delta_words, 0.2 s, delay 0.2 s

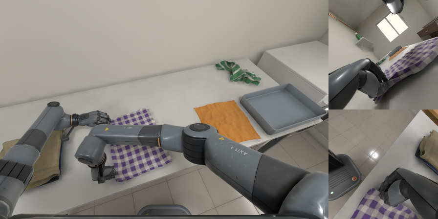R -217 662 168, 51 85 16, -81 53 -26, 0, tips 16 46 121, 24 58 124, 6 57 124, -13 54 121. L -310 663 419, 54 82 18, -78 57 -26, 0, tips 17 -44 121, 24 -58 124, 6 -57 124, -13 -53 121. Base. Head 0 52. Camera 1503, 0 78 62, 100 0 0

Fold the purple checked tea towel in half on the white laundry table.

R right 1 tipaway 0t504519490i499487494m500493497r500500500 L right 1 up 1 tipaway 0t504480490i499515494m500506498r500500500 E499500
